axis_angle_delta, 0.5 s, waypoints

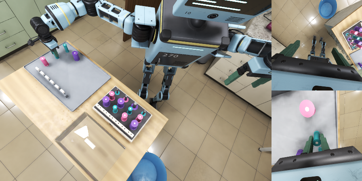R 58 -791 928, 0 0 -100, -61 -79 0, 24. L 412 129 1285, 0 0 -100, 0 -100 0, 110. Base. Camera 695 -343 1692, -46 11 -88, -1 99 13

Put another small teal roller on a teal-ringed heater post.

right position: 0.0 0.0 2.9; gripper: 1.2
left position: 0.0 0.0 0.0
base: 0.0 0.0 0.0
